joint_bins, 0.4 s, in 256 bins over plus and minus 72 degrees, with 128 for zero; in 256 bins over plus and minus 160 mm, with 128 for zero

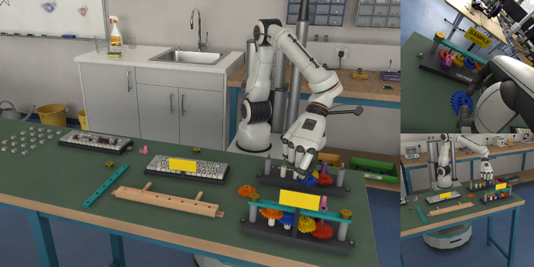R joints -37 4 107 -57 60 58, 574 253 940, 4 -2 -100, 96 -28 4, 14, tips 24 41 155, 25 88 157, 9 64 89, -14 61 80, -31 59 73. Torso joints 361. Base. Camera 1560 249 1513, -86 -30 -41, -32 95 0

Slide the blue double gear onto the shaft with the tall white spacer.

135 115 138 152 107 93 0 128 128 128 128 128 128 128 128 128 128 128 128 128 128 128 128 128 128 128
